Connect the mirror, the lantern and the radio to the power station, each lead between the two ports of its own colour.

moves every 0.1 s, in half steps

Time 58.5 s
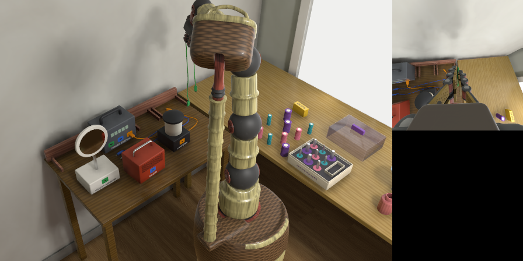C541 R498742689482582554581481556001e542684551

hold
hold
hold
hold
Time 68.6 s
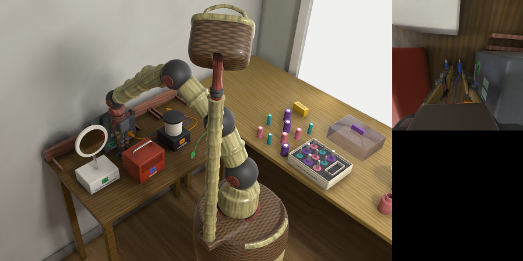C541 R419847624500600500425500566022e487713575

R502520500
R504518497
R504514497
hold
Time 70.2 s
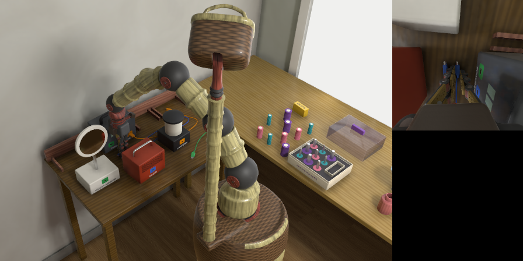C541 R419851624500600500425500566011e485715576

hold
hold
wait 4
R504496501
hold
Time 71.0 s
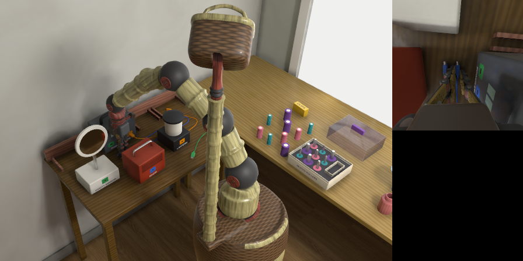C541 R419851624500600500425500566010e485715576

hold
hold
R515468505505514505500
R530442511508526511500
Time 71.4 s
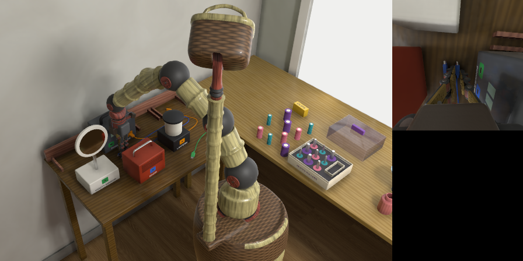C541 R420850624500600501427499568010e487714575

R550430517513530518500
R563442523514528522500
R570454526516528523500
R572460530516528523500
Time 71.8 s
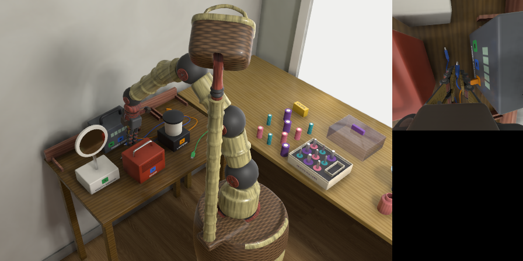C541 R431838629485598512444482581010e503702569

R572460530516528523500
R574458527514530522500
R577456521510534521500
R579460512505536517500
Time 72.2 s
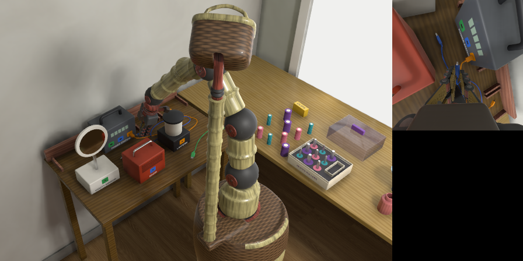C541 R446830634474593526466466588010e519694561

R578470494500538512500e549474465
R578482472495538507500e542478464
R579496451491540504500e542482460
R582506434486540502500e541488458
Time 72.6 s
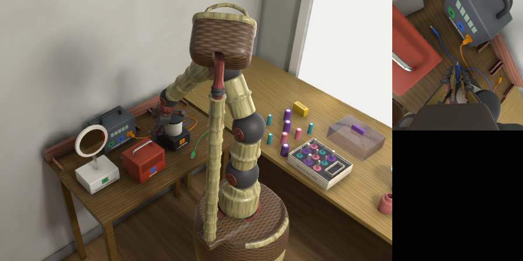C541 R462827629475592531494466594010e529689552

R586510426484538503500e543488456
R588512423484538501500e543490456
R585518420484538501500e541494458
R576522415482538499500e536496461
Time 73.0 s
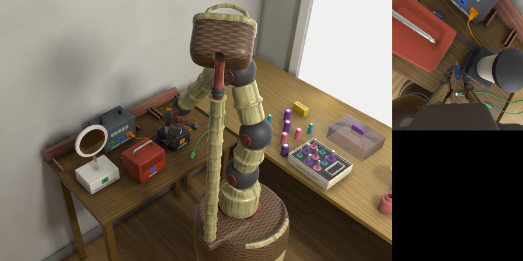C541 R479830614480594528521476595010e539687542

R555522409479536496500e523498471
R532522405477534494500e509498484
R499524403476532492500e488500502
R472524401474532490500e467504518
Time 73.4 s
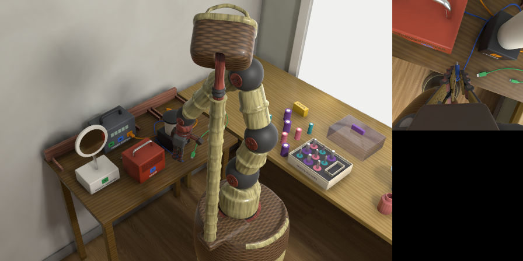C541 R486835595489598518543488589010e542686537

R447524408474530489500e443508531
R434524418474532490500e427512535
R433526445478534492500e420516539
R442524470483534495500e425518536
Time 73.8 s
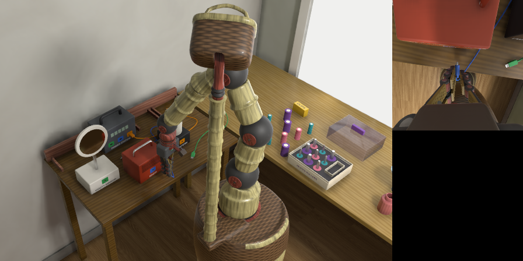C541 R474840579499600504563497578010e529689543

R464516490490522500500e452514525
Re482506511
hold
hold
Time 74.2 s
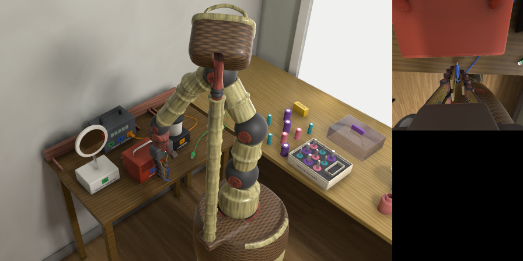C541 R469843578500600500570500572010e524690546

hold
hold
R498498500
hold
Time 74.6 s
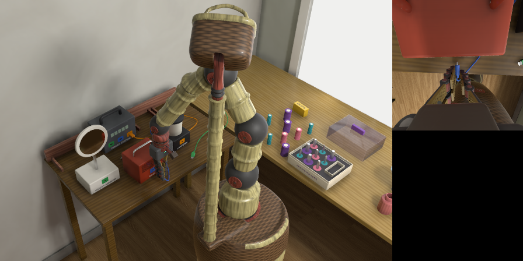C541 R469843578500600500570500572010e524690546

R500498500
hold
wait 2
R491496508
R480496514500498500500
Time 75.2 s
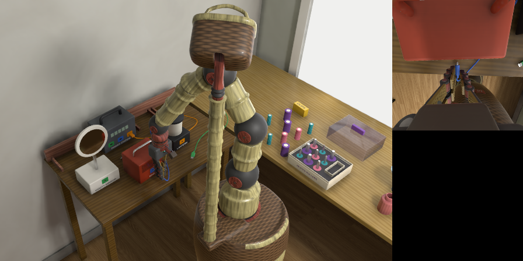C541 R467843579500600500570500572010e523690546

R479498516
R486498513
R494496509
R495496507
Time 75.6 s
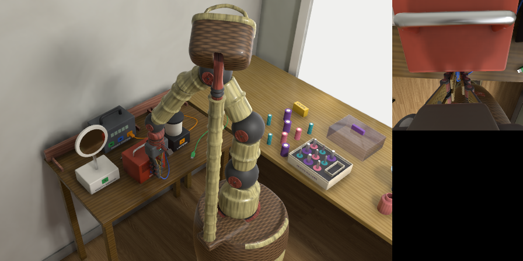C541 R464843581500600500569500572010e520691548

R497496505
R495496505
R495496507
R493498507
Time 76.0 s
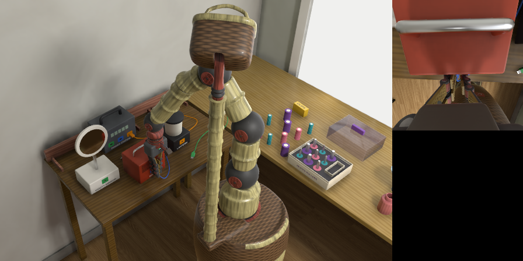C541 R463843582501600499569500572010e519692549

R494498509
R492498510
R492498510
R493498507
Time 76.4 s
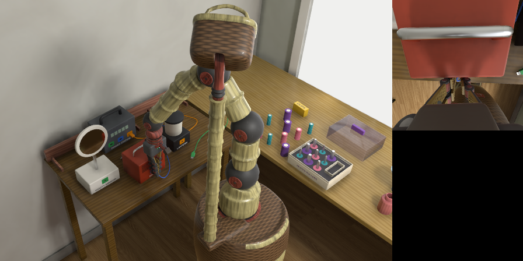C541 R462843583501600499569500572010e518692550

hold
R493498507
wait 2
R492498510
R490498512
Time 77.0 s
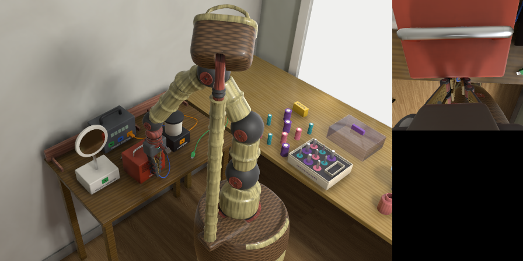C541 R462843583501600499569500572010e518692550

hold
hold
R498498502
R506498497
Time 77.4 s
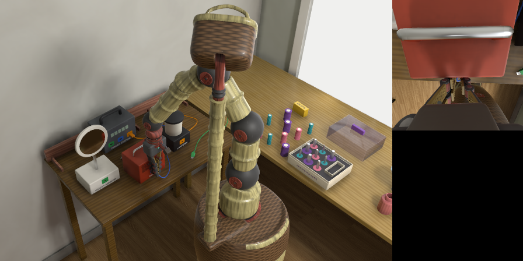C541 R462843583501600499569500572010e518692550

R507498495
hold
hold
R504496499
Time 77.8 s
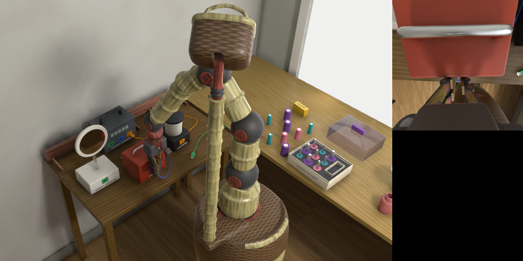C541 R462843583500600500569500572010e519692549

R500496502500500500515
hold
R502496500
hold
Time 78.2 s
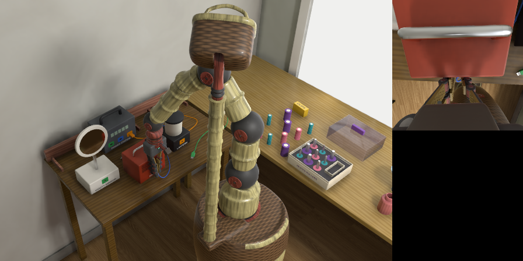C541 R462843583500600500569500572018e519692549

hold
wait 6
R504496499
R506496499
hold
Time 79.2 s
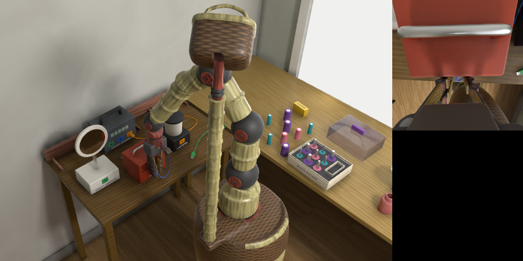C541 R462843583500600500569500572025e519692549

hold
hold
R505472495500500500509
R509448492500498500511
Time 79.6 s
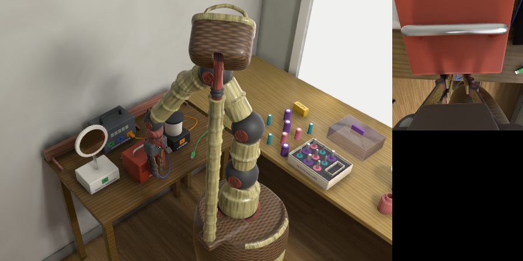C541 R463840582500600500569500572025e520691548

R509436492503486506500
R508442497508472511500
R500442502513466514500
R495442505515466516500
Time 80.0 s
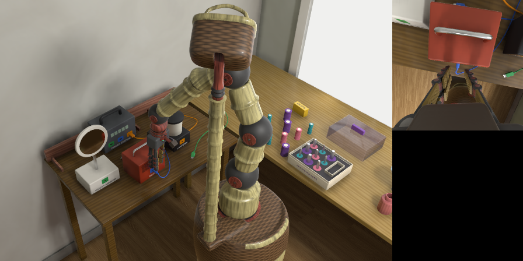C541 R463828582492599506555499584036e533687541

R489440508515468518500
R486440513517468517500
R481440518519468515500
R477442520521468515500
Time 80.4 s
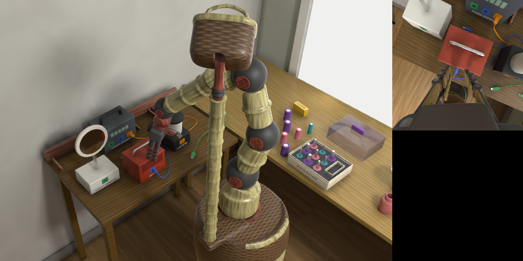C541 R460816585478596515534493594036e545685534

R470446524521468513500
R463450531521468513500
R452458539520468509500
R445466546519466507500
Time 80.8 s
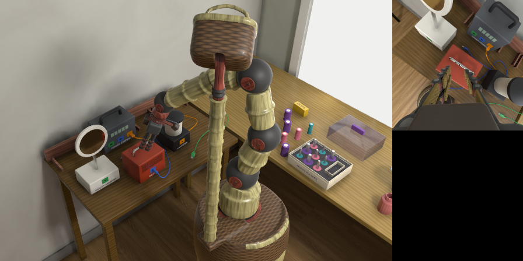C541 R451807592467592522513481597036e549685532

R435480554516464501500
R430492561516464497500
R425508568513464494500
R425522568512464490500
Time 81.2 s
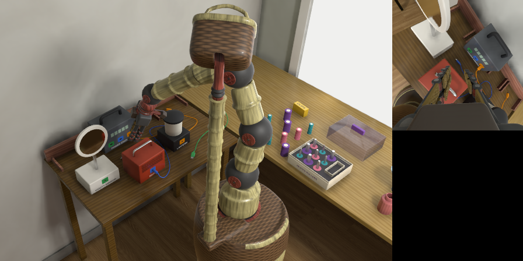C541 R436807605465591522487472595036e536686540

R432538565508466486500
R441550557505466481500
R455560545500468478500
R469564532498470476500
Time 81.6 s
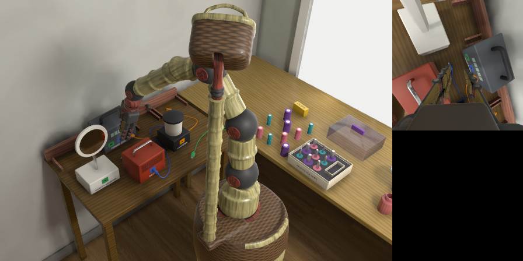C541 R424819616474595516460475588036e516692554

R485568517493474475500
R495568507491474473500
R504572497489474474500
R507574495489472475500
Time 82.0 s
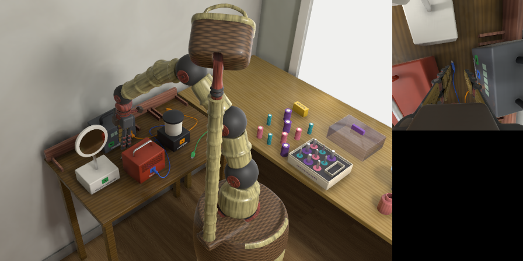C541 R423834617491599505441490580036e501701564

R511574492490470479500
R511568492491468485500
R507542495495478493500
R506514497
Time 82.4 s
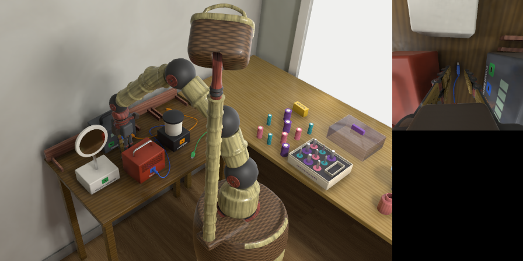C541 R424846616500600499427501568036e491709570

hold
hold
hold
hold
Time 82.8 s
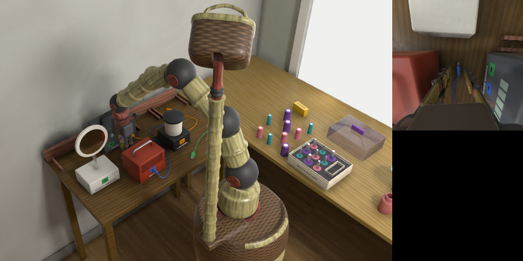C541 R424846616500600500427500568036e491709570

R500496500
R500496500
hold
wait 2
R500502500500500500486
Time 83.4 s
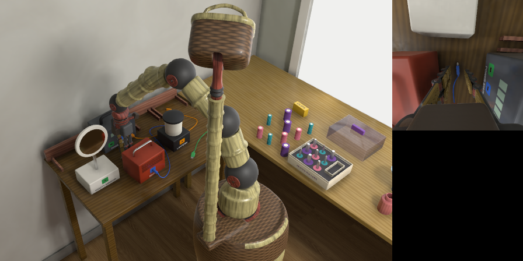C541 R424846616500600500427500568036e491709570

R498510498
R500518498
R502522498
R504518499
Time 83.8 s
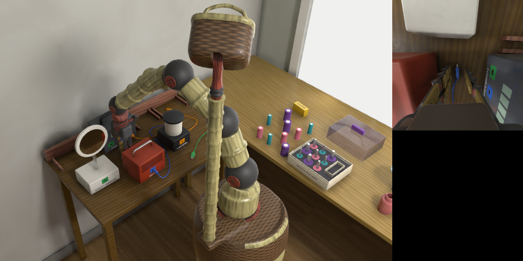C541 R423849616500600499427501568035e489711571

R502512500
R502504500
hold
hold
R504496499500500500477
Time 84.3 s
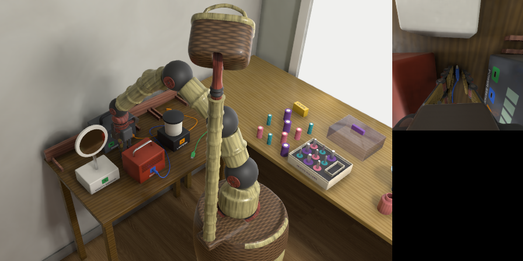C541 R423851616500600500427500568022e488712572

hold
hold
hold
hold
hold
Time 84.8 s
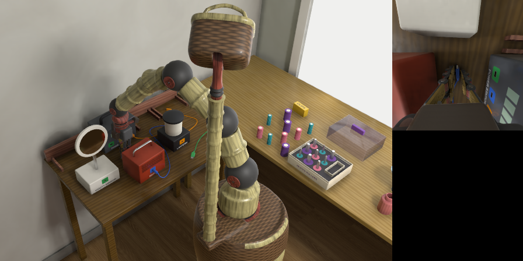C541 R423851616500600500427501568012e488712572

hold
hold
hold
hold
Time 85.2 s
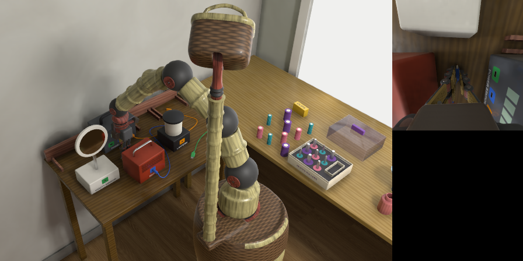C541 R423851616500600500427501568008e488712572

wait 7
R504496499
hold
hold
hold
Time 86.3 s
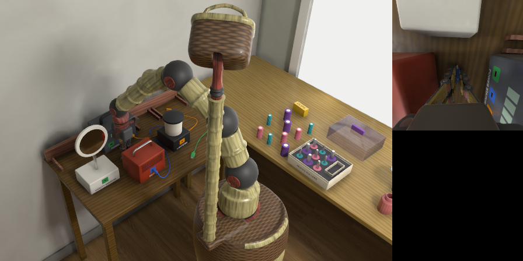C541 R423851616500600500427501568008e489712572

R504486501500514502500
R507476505502530502500
R512476508502540500500
R514484510500542498500
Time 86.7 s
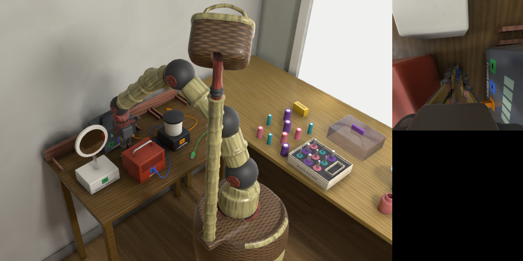C541 R424848617500600501440499580008e490710571

R512492510498540500500
R510494512500540500500
R512496510500540500500
R510494508502540500500
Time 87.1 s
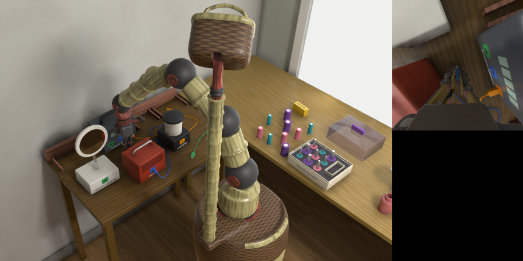C541 R426848619500600500465500594008e492710572

R509494504500540500500
R507494505500540500500
R507494503500540500500
R505494503500540500500
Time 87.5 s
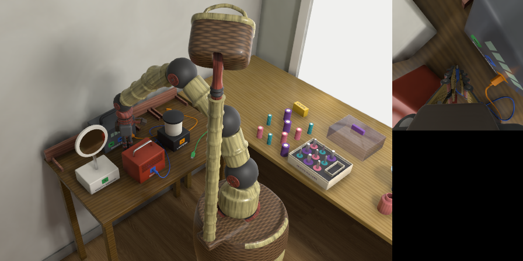C541 R428847620500600500493500600008e492710572

R504494501500540500500
R505496503500540500500
R507496505500540500500
R509498506500540500500
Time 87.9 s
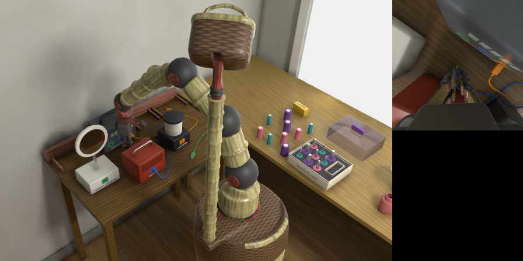C541 R428847621500600500522500598008e493710573

R512496510500540500500
R514496512500538500500
R515494514500538500500
R517494515500540500500
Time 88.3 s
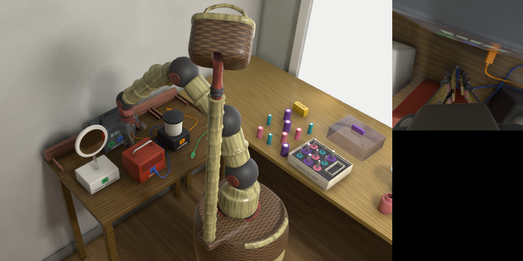C541 R430847623500600500548500588008e494709574

R515494516502540500500
R515498516502540500500
R512504512500540500500
R510510508500538500500
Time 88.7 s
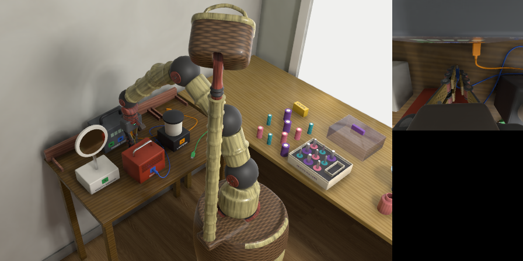C541 R433847626500600500571500571008e495709575

R507514503500524500500
R504516499
R502512500
R502506500500500500528
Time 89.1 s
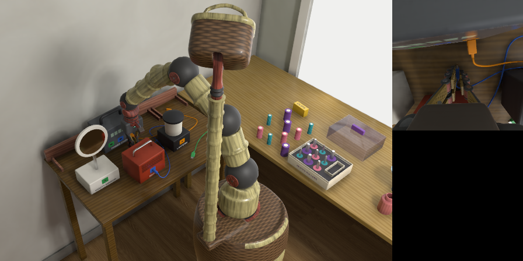C541 R433851627500600500578500563008e494711576

hold
hold
hold
hold
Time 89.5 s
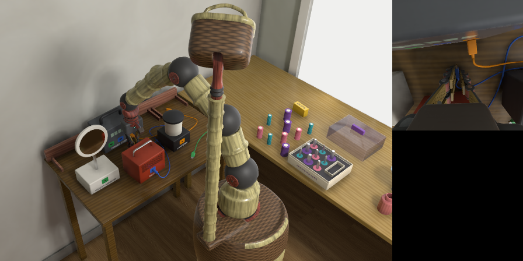C541 R433851627501600500578500562016e493711576

hold
hold
hold
hold
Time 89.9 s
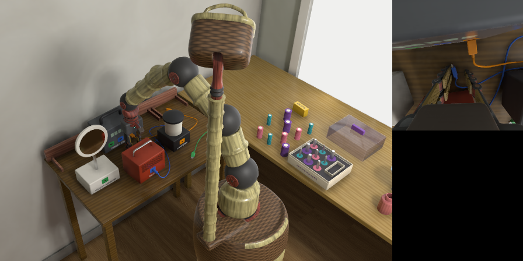C541 R433851627501600500578500562036e493711576

hold
hold
hold
R501484492509490492500
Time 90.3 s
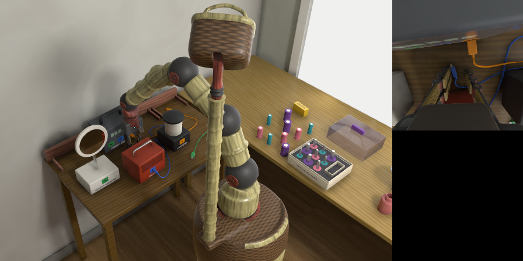C541 R433851627501600500578500562036e493711576

R498474486516480485500
R494470481521476482500
R495476483523474480500
R497476482523474480500
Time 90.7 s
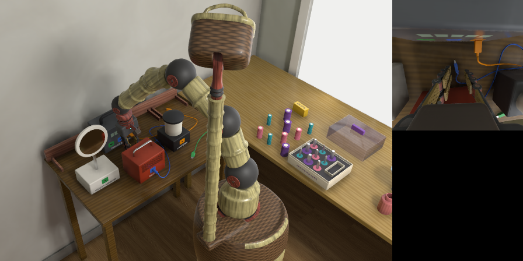C541 R432847624511598514567482572036e491710569

R494474481521476480500
R498480486514486487500
hold
hold
